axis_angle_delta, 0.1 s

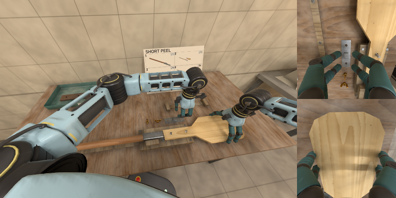R 470 -280 861, 0 0 -100, -91 -43 0, 112, tips 19 -75 125, 19 78 123, -19 78 123, -19 -75 125. L 467 -57 905, 0 -1 -100, -90 -43 0, 25, tips 19 21 131, 19 -20 131, -19 -21 131, -19 20 131. Base. Head 17 49. Camera 128 22 1357, 63 20 -75, 30 -96 0

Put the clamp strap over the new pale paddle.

right position: 0.0 0.0 -0.2; rotation: 0.42 -0.86 -0.28 0.1; thumb: 0.0 2.4 0.8; index: 0.0 -4.1 1.1; middle: 0.0 -4.1 1.1; ring: 0.0 3.6 0.9
left position: 0.1 0.0 -0.3; gripper: 2.5; thumb: 0.0 0.0 0.0; index: 0.0 0.0 0.0; middle: 0.0 0.0 0.0; ring: 0.0 0.0 0.0
base: 0.0 0.0 0.0
